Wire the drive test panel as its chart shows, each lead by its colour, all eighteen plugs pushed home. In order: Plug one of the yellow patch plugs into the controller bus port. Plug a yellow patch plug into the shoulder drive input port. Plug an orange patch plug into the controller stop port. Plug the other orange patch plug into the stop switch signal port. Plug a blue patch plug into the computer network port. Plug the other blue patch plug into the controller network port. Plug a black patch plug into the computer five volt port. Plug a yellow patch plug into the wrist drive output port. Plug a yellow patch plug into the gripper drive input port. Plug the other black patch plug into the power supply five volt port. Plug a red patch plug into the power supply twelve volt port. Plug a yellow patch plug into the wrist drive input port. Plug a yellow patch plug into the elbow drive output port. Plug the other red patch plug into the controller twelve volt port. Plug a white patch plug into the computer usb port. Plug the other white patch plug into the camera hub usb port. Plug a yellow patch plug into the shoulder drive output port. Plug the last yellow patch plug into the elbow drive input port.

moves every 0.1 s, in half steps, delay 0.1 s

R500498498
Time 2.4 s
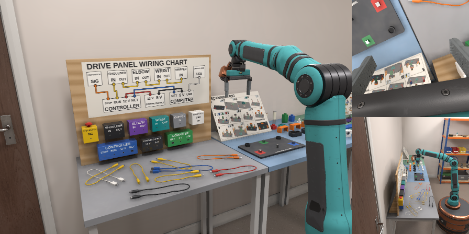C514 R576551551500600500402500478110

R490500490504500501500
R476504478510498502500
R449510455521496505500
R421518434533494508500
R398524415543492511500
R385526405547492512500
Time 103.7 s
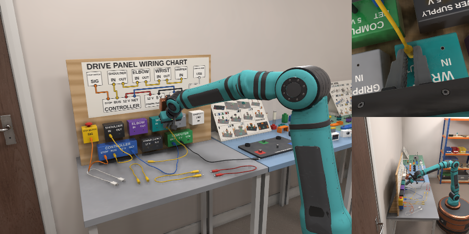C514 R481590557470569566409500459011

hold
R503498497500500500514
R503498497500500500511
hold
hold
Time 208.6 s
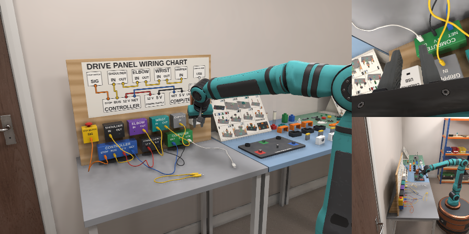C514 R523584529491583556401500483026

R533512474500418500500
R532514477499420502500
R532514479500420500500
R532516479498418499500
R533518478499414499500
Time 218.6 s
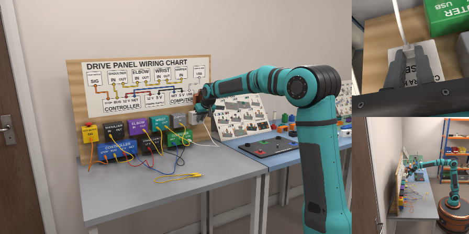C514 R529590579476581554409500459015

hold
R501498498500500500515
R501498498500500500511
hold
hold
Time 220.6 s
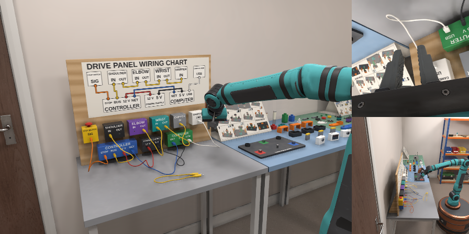C514 R539587528503577564400500505022

R451534432510582497500
R449538433509584496500
R448544432507584495500
R447550430505584493500
R446554428504584492500
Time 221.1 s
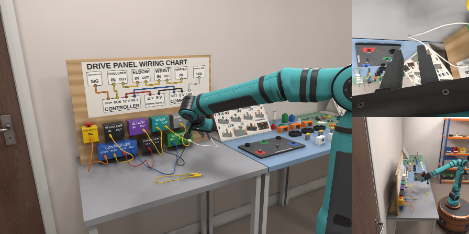C514 R530594514538573557418499557022

R446560425503584492500
R446566426504584490500
R451574435501574491500
R462580449499558493500
R475580467498538495500
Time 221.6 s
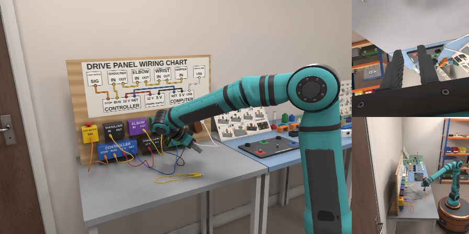C514 R520606500567568530460499592022

R488572481
R494556492498510499500
R499534496
hold
hold
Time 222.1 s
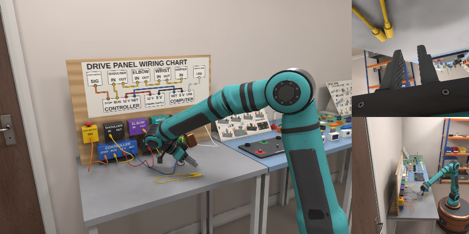C514 R516619496572567518476500597022

hold
hold
R507496479500502500500
R512496460500504500500
R515496444500508500500
R516498442500508500500
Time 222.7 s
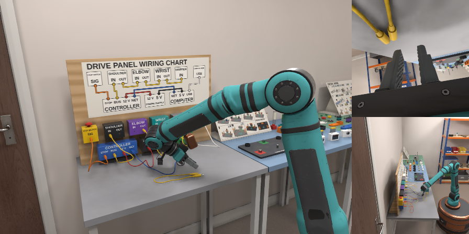C514 R517620494573567517477500597022

R512498457
hold
hold
hold
hold
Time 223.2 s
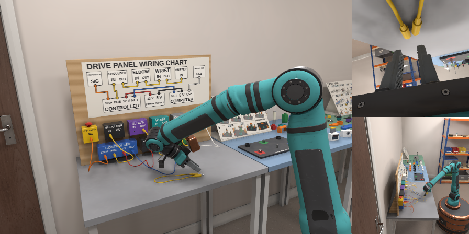C514 R519620486573567514481500598022

R485506495500500502495
R471514492
R461528490
R467534491
R485534495
R502526498
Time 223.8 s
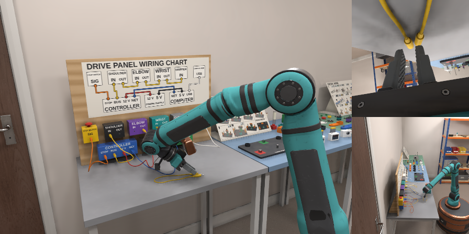C514 R513624485573567514481500598017

R518516502
R528508503
R532502504
R530498504
hold
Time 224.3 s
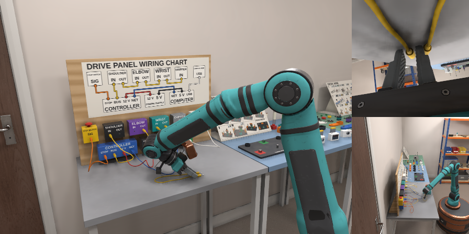C514 R516627485573567514481500598017

hold
hold
hold
hold
R504498499500502500483
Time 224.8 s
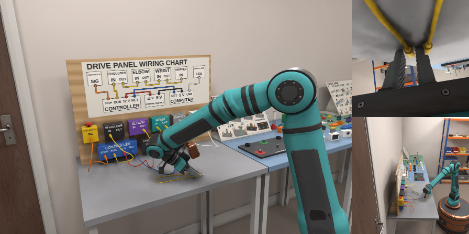C514 R518628486573567514481500598017

hold
hold
hold
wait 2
R500474498500498500500
R498450500500496500500
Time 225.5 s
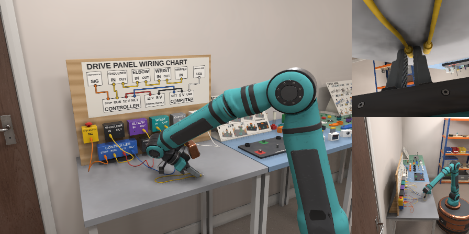C514 R518627486573567514481500598010

R481418503502484500500
R460400506502470500500
R428400513500448500500
R402410518500430500500
R386422521500418500500
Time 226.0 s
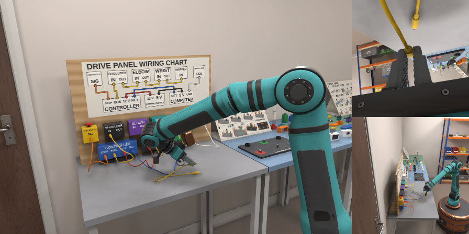C514 R511612487569567526464500593010

R376430521502412501500
R372434520502410501500
R370436519502410501500
R364442521501410501500
R360446527500408503500
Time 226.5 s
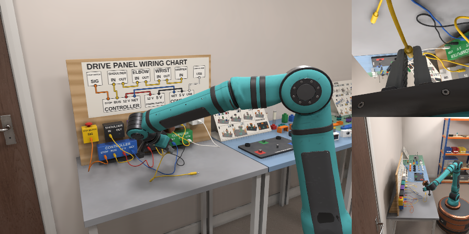C514 R486598492543567560418501557010

R354450541499410503500
R351454553499412503500
R348458565501414502500
R347462572501416504500
R353466575502420504500
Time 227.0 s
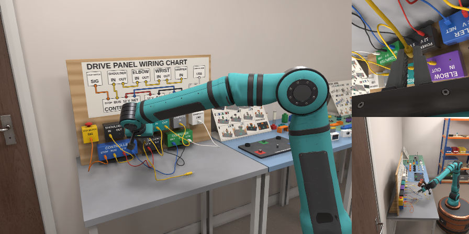C514 R457590501502568573400502502010

R363472574502428504500
R386486570502444502500
R413496565501460502500
R439508562501476503500
R455516560501486503500
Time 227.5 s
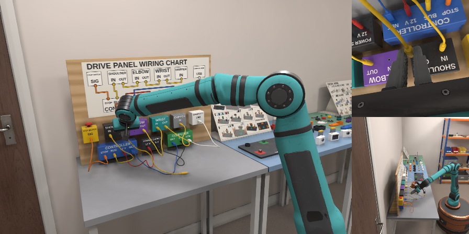C514 R433586515472568568408501461010

R467520555
R476520548
R487514533
hold
hold
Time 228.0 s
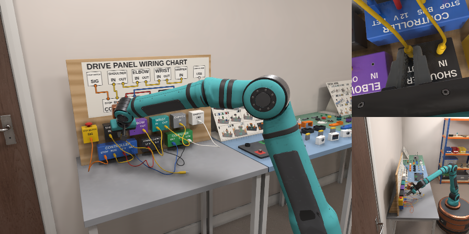C514 R426590525469568567410500457010

hold
hold
hold
hold
R498496504498498499500
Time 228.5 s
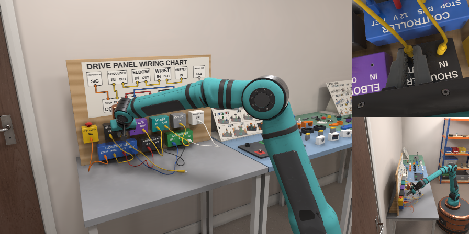C514 R426590525469568567410500457010

R497496507496498498500
R498496510
R497496510
R498494508
R498494508
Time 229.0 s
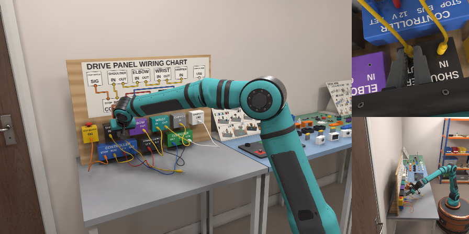C514 R425590527469569565410500457010

R499496506
hold
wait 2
R497498507
R493498514
R490498522
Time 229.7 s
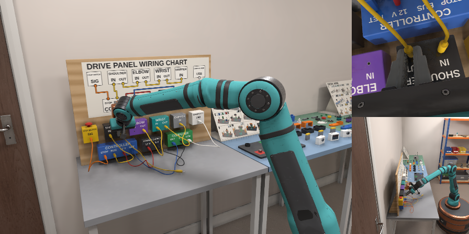C514 R425590528469569565410500457010

R491498524
R491498520
hold
R497498505
R500498500503498504500
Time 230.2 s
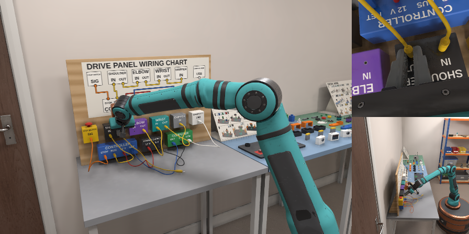C514 R424590530470570565410501457010

R501498498
R502498496
hold
hold
R503496499500500500515
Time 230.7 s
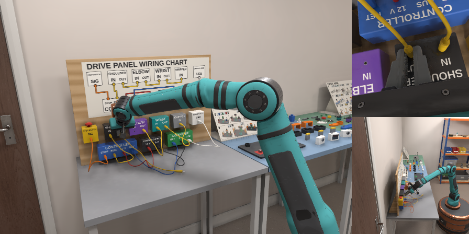C514 R424590530469569565410500457010

R503496499500500500512
hold
R504496497
R503494495
R507484486
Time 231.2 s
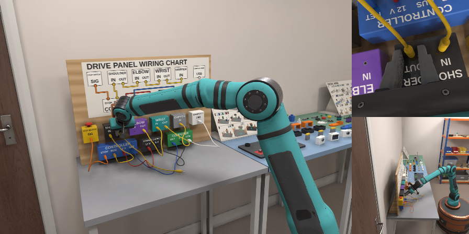C514 R424590530469569565410500457022

R516470472500502500500
R532454451496514498500
R546446436492530498500
R556452431486548496500
R560462432483562495500
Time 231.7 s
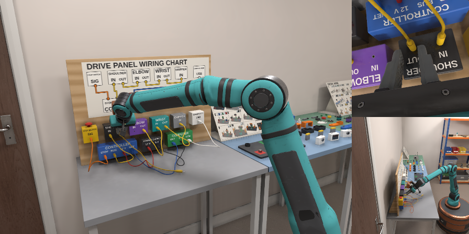C514 R428585524473570566407500462022

R561472438479572495500
R563476437476576496500
R561476438476578501500
R562476434476578501500
R559476434476576504500
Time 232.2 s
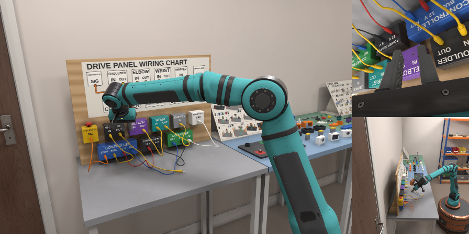C514 R439579512503579561400499507022

R555476435478574504500
R548480444481564506500
R536484455485550506500
R524490472490532503500
hold
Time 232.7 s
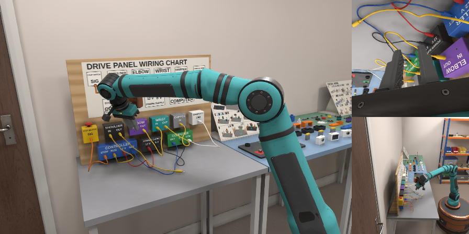C514 R449575500524587542414499552022

hold
hold
hold
R521504495500512500500
R543512492500526500500
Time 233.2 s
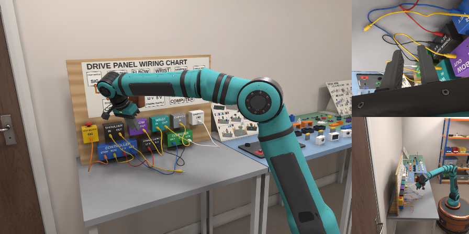C514 R451575498527588538418500558022

R576526485502546499500
R600538478502562499500
R616550475501572499500
R621558477501578499500
R618568485501578498500
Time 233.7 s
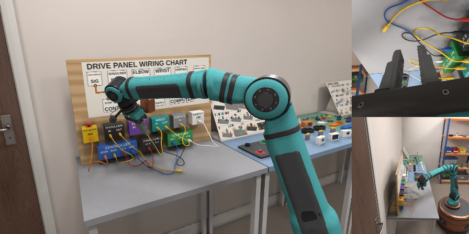C514 R464581496538588529439500579022

R613576492499580497500
R605584503500578496500
R597590513499576496500
R586594518499570496500
R576596519499562494500
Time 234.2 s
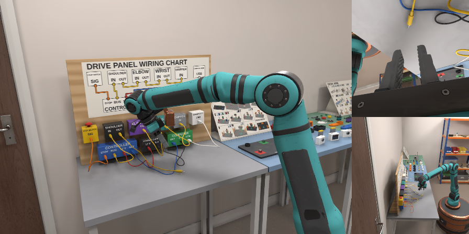C514 R486597495549587506488500599022

R558594515498548490500
R541588509499532486500
R525576503498516484500
R514560501497508484500
R508538500
